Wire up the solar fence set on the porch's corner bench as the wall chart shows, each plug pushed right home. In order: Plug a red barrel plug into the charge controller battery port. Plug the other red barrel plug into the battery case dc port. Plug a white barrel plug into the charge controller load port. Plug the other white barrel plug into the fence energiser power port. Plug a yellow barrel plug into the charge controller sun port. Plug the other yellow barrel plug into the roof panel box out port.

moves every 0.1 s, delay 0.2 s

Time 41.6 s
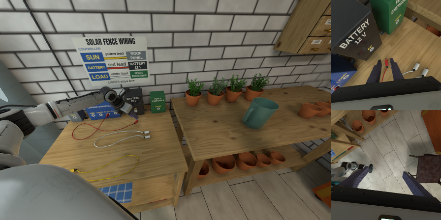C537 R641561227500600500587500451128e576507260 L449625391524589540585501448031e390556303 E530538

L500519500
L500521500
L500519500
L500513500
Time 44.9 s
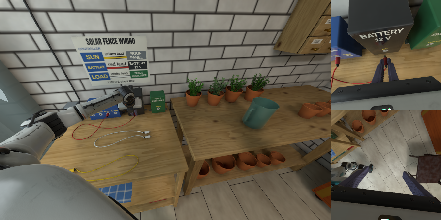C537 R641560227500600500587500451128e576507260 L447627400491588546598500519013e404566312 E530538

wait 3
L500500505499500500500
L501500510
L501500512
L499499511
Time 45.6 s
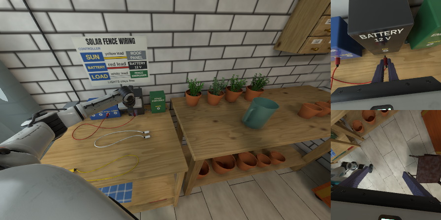C537 R641560227500600500587500451128e576507260 L447627400491589545598500518013e404567312 E530538

L499499511
L498500511
L497500511
L497500512
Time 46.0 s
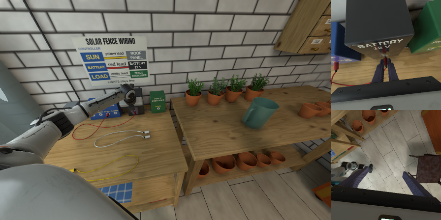C537 R641560227500600500587500451128e576507260 L447627405492589545598500518013e408568314 E530538

L497500511
L498500508
hold
hold
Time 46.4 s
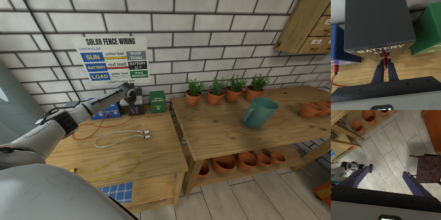C537 R641560227500600500587500451128e576507261 L447627407492590543598500518013e410568316 E530538

L498499505
L499499503
L499499500
L500499498
hold
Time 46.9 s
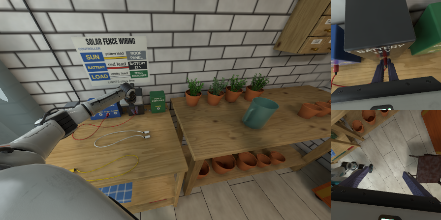C537 R641560227500600500587500451128e576507260 L447627407492589544598500518013e410568315 E530538

L500499498
hold
hold
L500499498500500500516
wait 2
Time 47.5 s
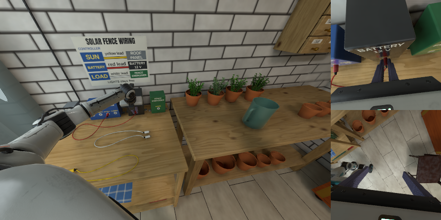C538 R641560226500600500587500451128e576507260 L447627407492589545598500518013e409568314 E530538

hold
hold
hold
hold
hold
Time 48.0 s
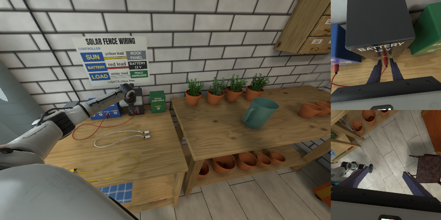C537 R641560227500600500587500451128e576507260 L446627406492589545598500518029e409568314 E530538

L501494497
L502488493
L504482489500504500500
L506480486500509500500
L507487485499514500500
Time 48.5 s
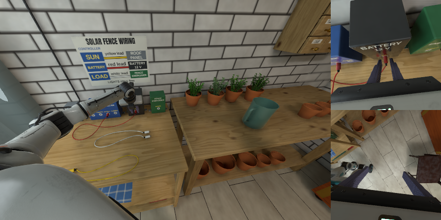C537 R641560227500600500587500451128e576507260 L447623404492589546598500517029e407567314 E530538

L509497487499517500500
L510500488500519500500
L510501488500519500500
L509500488500519500500
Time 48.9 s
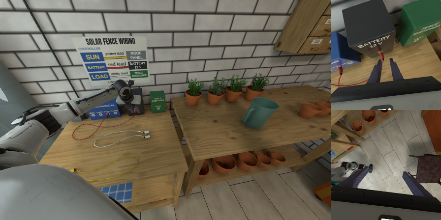C537 R641560227500600500587500451128e576507260 L451619398502589546600500495029e401563311 E530538

L509500488499519500500
L510501487499518500500
L510501487500518499500
L509500487500519499500
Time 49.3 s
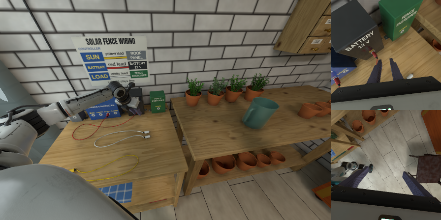C537 R641560227500600500587500451128e576507260 L455619393515589543594501466029e396560307 E530538

L509500487500519500500
L509501487500518500500
L509501486499518500500
L509500486499519500500
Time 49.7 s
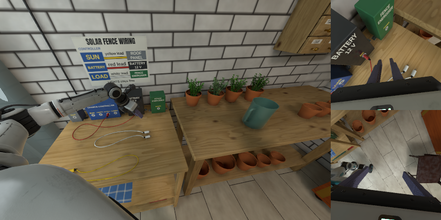C537 R641560227500600500587500451128e576507260 L460619387527589537580500440029e392557305 E530538

L509500487500519500500
L508500486500519500500
L508501486500519500500
L508501486500518500500
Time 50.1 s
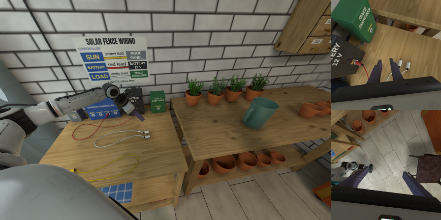C537 R641560227500600500587500451128e576507260 L464619380537589528560500420029e391556304 E530538

L509502485499518500500
L510506482499516500500e501500501
L511511480500512500500
L509512484500507500500
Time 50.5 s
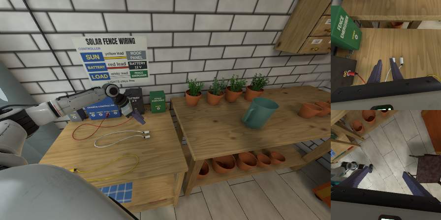C537 R641560227500600500587500451128e576507260 L467620374543589516535500406029e391557304 E530538

L507511489
L504506495
L501502498
hold
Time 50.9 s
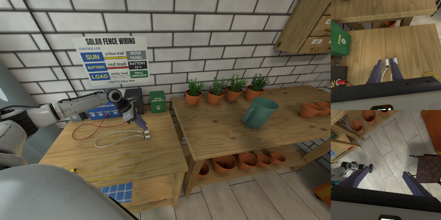C537 R641560227500600500587500451128e576507260 L471625367544589512526500403029e391557304 E530538

hold
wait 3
L500505500
L500512500501500499500
L500519500
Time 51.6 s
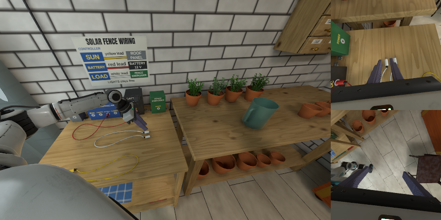C537 R641560227500600500587500451128e576507260 L471625367544589512526500404029e391558304 E530538

L499522500
L500519500
L500514500
L500507500
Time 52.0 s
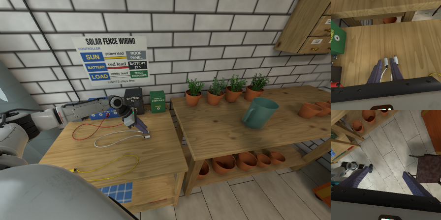C537 R641560227500600500587500451128e576507260 L471633367545589512526500404029e392560304 E530538

hold
hold
L500500500500500500471
hold
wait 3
